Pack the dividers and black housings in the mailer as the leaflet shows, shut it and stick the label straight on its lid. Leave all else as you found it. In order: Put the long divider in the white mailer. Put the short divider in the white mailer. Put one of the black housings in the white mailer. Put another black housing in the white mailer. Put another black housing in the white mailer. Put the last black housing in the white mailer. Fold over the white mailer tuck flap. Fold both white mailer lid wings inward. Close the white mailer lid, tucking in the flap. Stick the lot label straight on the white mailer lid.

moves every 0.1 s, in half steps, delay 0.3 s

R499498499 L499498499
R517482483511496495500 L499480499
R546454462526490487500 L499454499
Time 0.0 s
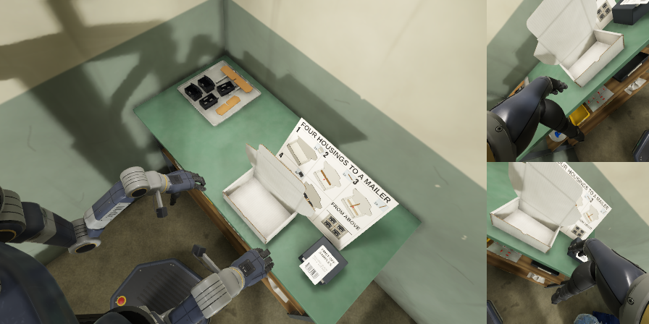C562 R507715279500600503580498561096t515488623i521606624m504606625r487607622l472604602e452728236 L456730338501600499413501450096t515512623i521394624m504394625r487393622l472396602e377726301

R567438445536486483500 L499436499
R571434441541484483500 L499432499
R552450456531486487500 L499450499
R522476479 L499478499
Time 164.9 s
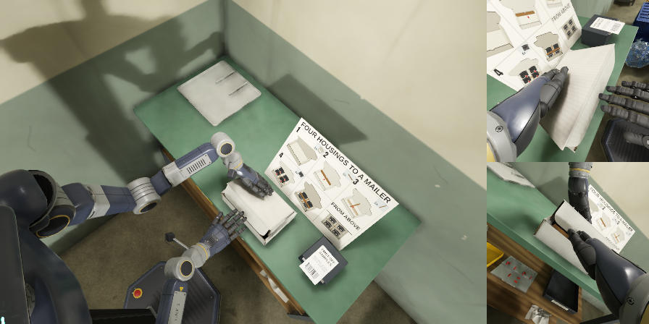C562 R487757312524594525564465568030t555604574i527643597m505654602r483645597l461622586e450720202 L505746345481589458403477496031t556396574i527357597m505344598r483353595l460377585e424710329

Rm499502495 Lm498504504r499503504
Rm499500498 Lm498504505
Rm499499500 Lm498504506
R500500500m499499502 L494508494498500504500i500500501m498504506r499505506
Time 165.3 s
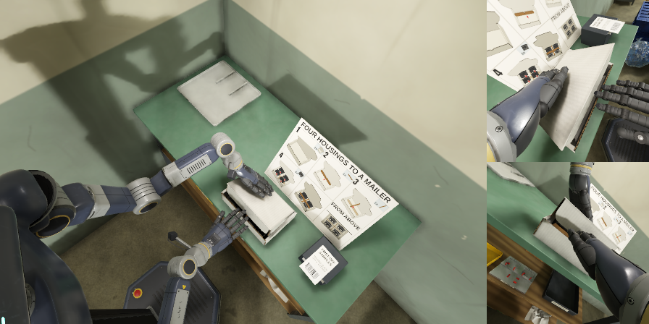C562 R488758312524594525564465568031t555604574i527643597m505656596r483645597l461622586e450721203 L505746345481589458403477496030t556396574i527356596m504345597r482353594l460377585e424710329

R500512497m498499503 L489516488504500499500m498505506
R499522496499498501500 L482522484510500493500m499505506r499506507
R499520496m499497504 L479526481510500493500m499505507
R499510499m499497504 L481526483509500495500i500501500m500506508r500507508
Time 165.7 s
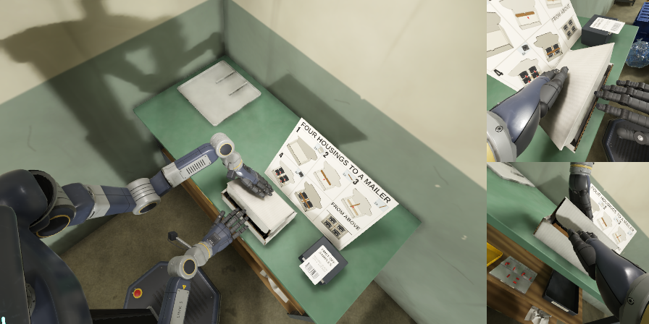C562 R488759312524594525564465568032t555604574i527643597m505657595r483645597l461622586e450720203 L505747345484590460402480495031t556396574i527356596m503345598r482353595l460377585e422711328

R499504499m500498504 L482528484507502496500m501506508r501507508
R499504499m500498503 L482530484507502499500i500501501r501507508
Rm500498503 L486534485507502499500i500502502m502507508r501507508
Rm501499502 L489538488507504499500i500501500m502508510r501507508
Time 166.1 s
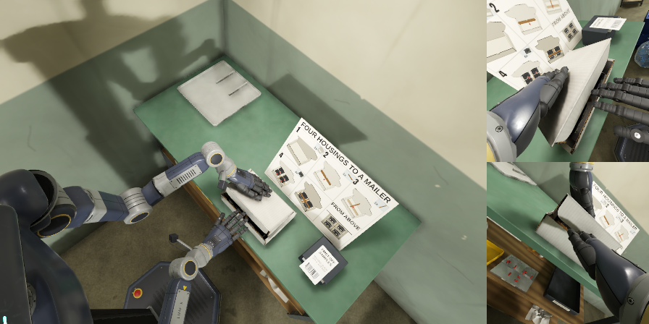C562 R488762312524594525564465569030t555604574i527643597m503653600r483645597l461622586e450720202 L503750343494595469401492493031t556396574i527355596m502344599r481354596l460377585e415717322

Rm501500502 L489540488506504500500i500502502m502509510
Rm501501500 L488538487504504502500i500501500m502509510r501507507
Rm501503497 L485518484498504510500i500503502m502507508r501506507
Rm501503497 L481494483492504518500i500502500m502509510r501507507
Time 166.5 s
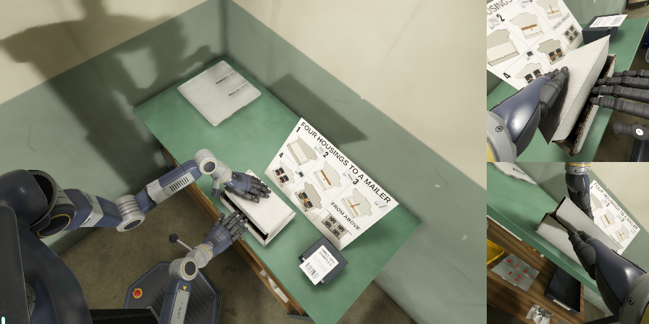C562 R487762312523594525564466569028t555604574i527643597m503649607r483645597l461622586e450720202 L503753343504597476400502492031t556396574i527355595m503344599r482354597l460377585e410719317

Rm501504496 L481476480491504520500i500502500
Rm501504496 L479468478491504517500i500499497m503508509r502507506
Rm501504495 L470472471493504515500i500499500m503507507r502504504
Rm501505495 L466482467493502513500m502507506r501503503
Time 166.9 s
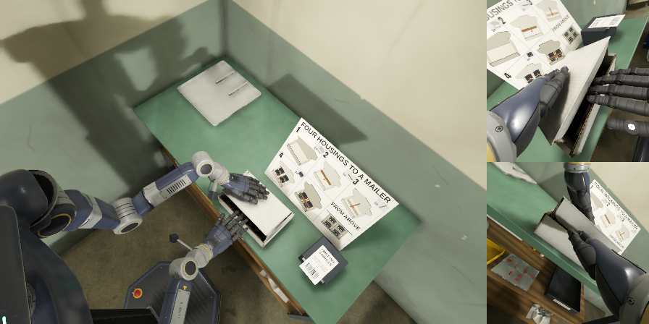C562 R488762312523594525564466569028t555604574i527643597m504649607r483645597l461622586e450720202 L500751341501597475400499492028t556396574i527358597m503348603r482358600l460377585e409720316

Rm501505495 L472506474497502506500m502507506r501502502
R497496500m501506493 L483530485501502501500m501505505r501501501
R489490491m500504495 L489542488503502500500m501504504r501501500
R476480481m500506492 L490548490503504500500r500501501
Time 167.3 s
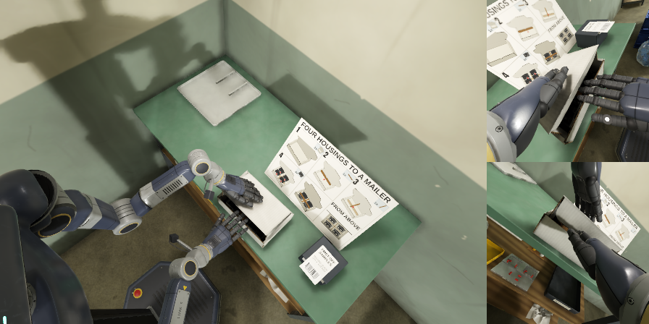C562 R487763312523594525564466569029t555604574i527643597m505651605r483645597l461622586e449720202 L495747336497596472400495492028t556396574i527356597m505349605r483359601l460377585e407721314

R468474472e470484471 L493550490504504502500m500505505
R465472469m500507491 L495550489504502504500r499504504
R478480480m500506491 L495536491m499507507r498503504
Rm500502497 L497520494m499506506r498503504
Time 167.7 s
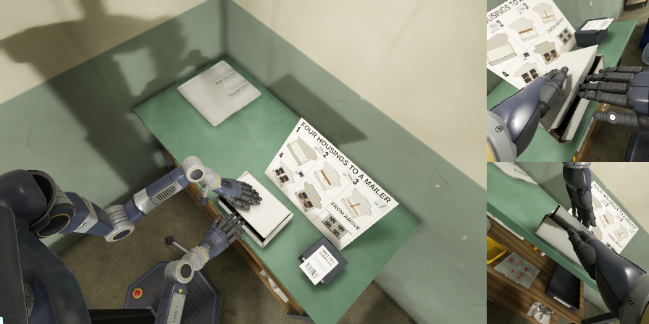C562 R483760308523594525564466569029t555604574i527643597m505652604r483645597l461622586e446718198 L494753336504597477400502492030t556396574i527357597m506346601r484355597l460377585e402722310

Rm500501499
hold
Rm500501499 Lm499506507
Lm498506507r498504504
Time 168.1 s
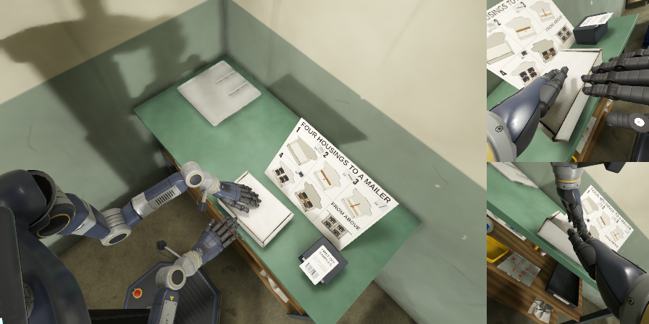C562 R480757305524594525564466569030t555604574i527643597m505655601r483645597l461622586e443717196 L494756335505598479400504492029t556396574i527357597m505347602r483355597l460377585e401722308

hold
R503502500 Lr498504504
Lr498504504
hold
R500500500
Lm498506506r498504505
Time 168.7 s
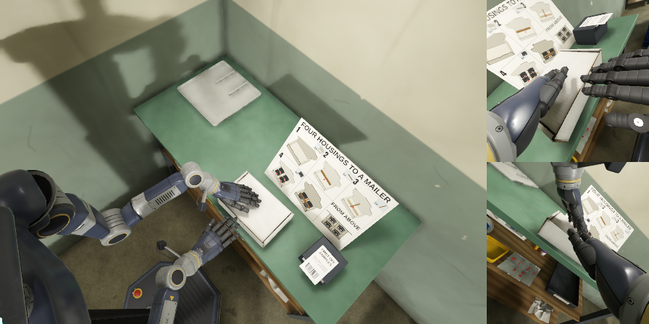C562 R480757305523594525564466569031t555604574i527643597m505656600r483645597l461622586e443717196 L494756335506598479400504492029t556396574i527357597m505347602r483355597l460377585e401722308

Rt503498501i499498502
Rt519481511i499490510m500494506r500492508l500499501
Rt521453530i498479519m501481517r502452523l501483512 Lr498504504
Rt499426543i498471522m501466521r505409504l510441515
Rt455412539i498474517m501460517r507412463l517422485
Rt442432520i499483509r506452448l514443462
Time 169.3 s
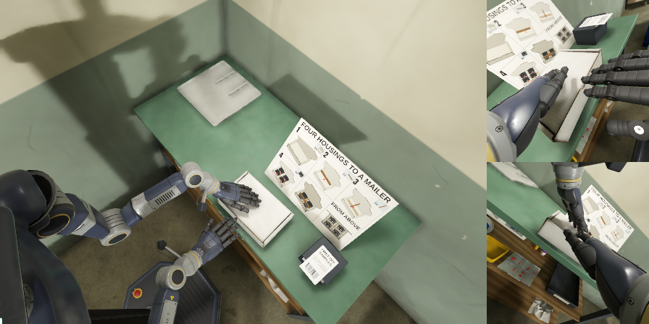C562 R480757305523594525564466569041t574584587i526633608m505647608r483628611l461617590e443717196 L494756335506598479400504492029t556396574i527357597m504347602r482355598l460377585e401722308

Rt461462503m501487502r502488466l512479465
Rt485482496r500499489
Rt492493498m500499500r500500497l502500494
R513500493500504494500t494509500i500488501m500491500l500501496 L499514499m499505506
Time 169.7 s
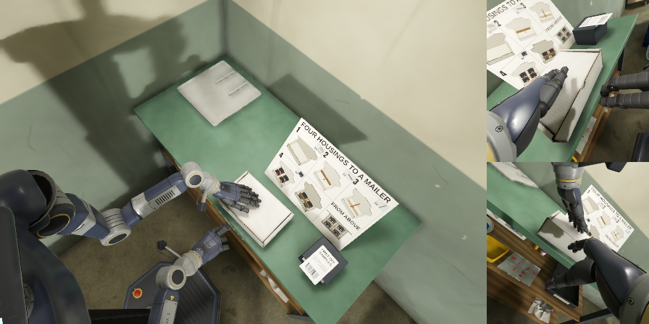C562 R480757305523594525564466569096t523495625i524607624m506608625r490541569l478539566e443717196 L494756335506598479400504492029t556396574i527357597m504347602r482355597l460377585e401722308

R534500481502510487500t495517501i500485501m500488500r500500499 L501514501
R562502466502518476500i500487500m500488500l500500499 L508514506
R583502454501526466500t499512500i500489500m500488500 L515514510m498504504
R596502450497532462500t500514500i500488500m500488500 L515512510m498505505
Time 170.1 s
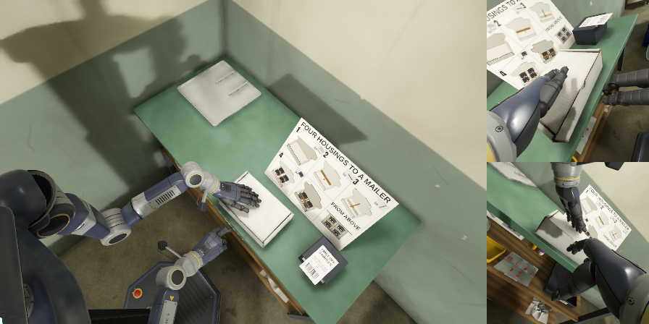C562 R484757303529593524565462566083t516499624i524594626m506599625r490540566l478539560e442716195 L494756335505598479400504493029t556396574i527357597m505347603r483355598l460377585e401722308

R599502450493536460500t500514500i500488500m500488500 L510512507m497505505
R600496449501528466500t500511500i500488500m500488500 L501508501m497504504
R603490446516512476500t500509500i500488500m500488500 L494502494495498510500
R601486443529500487500t500507500i500495500m500488500 L490496487497496508500
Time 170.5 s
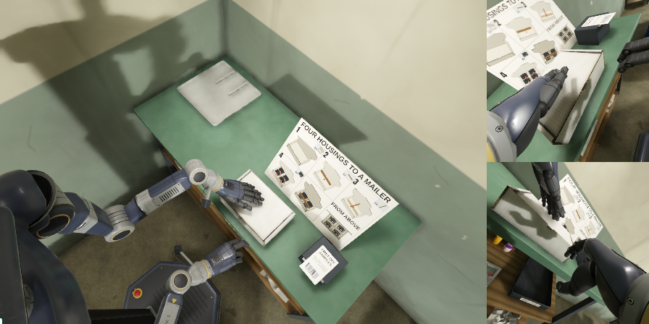C562 R505757292557581512566446552051t515516624i524579625m506583625r490540566l479539560e442716196 L497755337505598479400504493029t556396574i527357597m506348603r483356598l460377585e404722311

R601480440534492492500t500502500i500496500m500495500 L488490484497494508500m497503503
R598478440537488495500i500499500 L485484484r499502503
R593478442537488495500t501504499i500496499m500498499l500500499 L489478486498496504500m499501501r500501501
R585482447534490498500t500502500i500499500m500499500l501500500 L490470495501498501500m501498498r501498498
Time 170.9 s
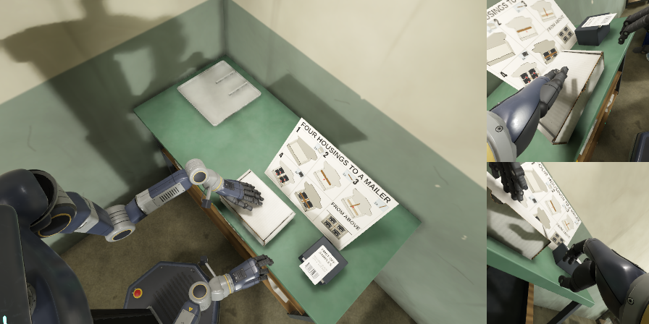C562 R528754281567570525559430539030t515525625i524570625m506570625r490540566l479539560e441715192 L496754336503597478400501491028t556396574i527357597m503349605r481357599l460377585e403722310

R572484457530490499500t501507498i499496499m500496499r500500499l500500499e572492459 L484458509503502500500m502497496r502497497
R553486469521492499500t500499500i500500501m500499500r500500501l500500501e567490464 L472456532507506496500m502497497
R526490487511498497500i500501500r500500501e539494483 L453472558513512493500r501499499
R504494496e509500497 L436488578519518491500
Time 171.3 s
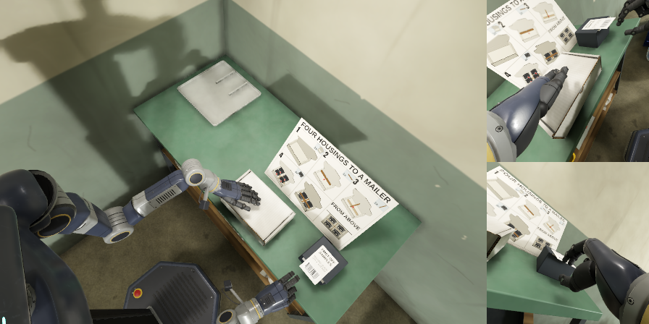C562 R547750270564560547556421526024t515528624i524566625m506568625r490540566l479539559e454713183 L493747335502598479401500490028t556396574i527357597m503349604r481356599l460377585e403722310

Rm500500501e499502501 L430494586520518489500
Rr500500499l500500499 L433496580519516491500
R499500499500500500500 L447496564516514493500
L466496543513510496500
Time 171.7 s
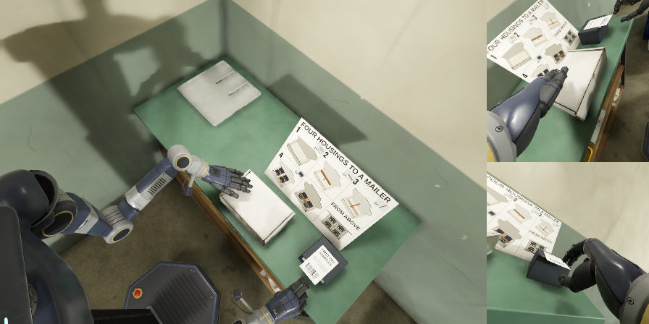C562 R550749269564557551555419522026t515526624i524567625m506568625r490540567l479539560e458712181 L481743351508599491400508501029t556396574i527357597m504347602r482355598l460377585e400722310

L485498519
hold
hold
hold
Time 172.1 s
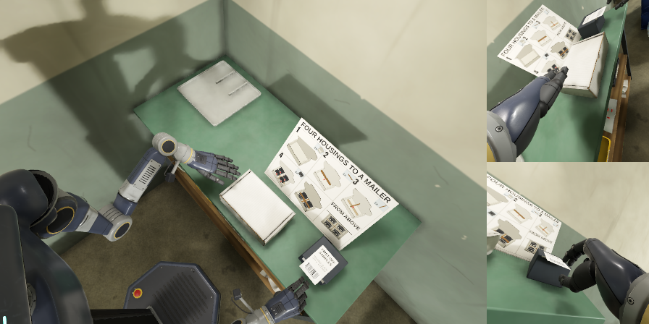C562 R550749269564558551555419522026t515526624i524567625m506567626r490540566l478539559e459712180 L474743362511599499401511510029t556396574i527357597m504347602r482355598l460377585e400722311

hold
R497498500
R496498498
R496498498
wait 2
R506502506 L497500500
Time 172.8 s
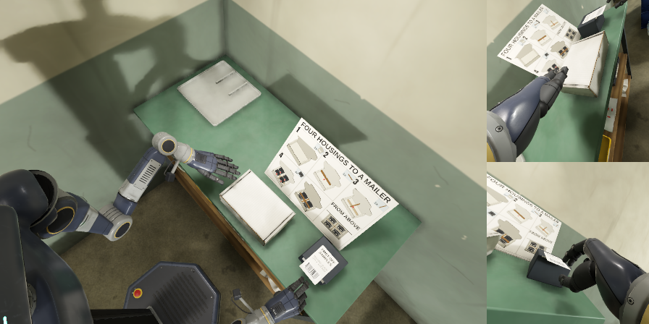C562 R550749269564558551555419522026t515526624i524567625m506567626r490540566l478539559e458712180 L474743362511599499401511510029t556396574i527357597m504347602r482355598l460377585e400722312

R515504513
R522506520e528510518
R526506522e535510516
R526504522e532508516
